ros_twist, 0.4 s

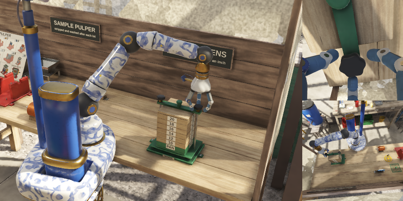R 219 -479 1067, 1 1 -100, 61 -79 0, 51, tips 0 -33 147, 29 17 147, -29 17 146. Base. Camera -1229 -609 1859, 86 21 -47, 25 -97 3

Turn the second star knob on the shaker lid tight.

twist: {linear: {x: 0.002, y: 0.001, z: 0.000}, angular: {x: -0.03, y: -0.02, z: 2.01}}
gripper: {position: 0.049}
thumb: {thumb_x: 0.000, thumb_y: 0.005, thumb_z: 0.000}
index: {index_x: -0.005, index_y: -0.002, index_z: 0.000}
middle: {middle_x: 0.005, middle_y: -0.004, middle_z: 0.001}
cmd_vel: {linear: {x: 0.000, y: 0.000}, angular: {z: 0.000}}
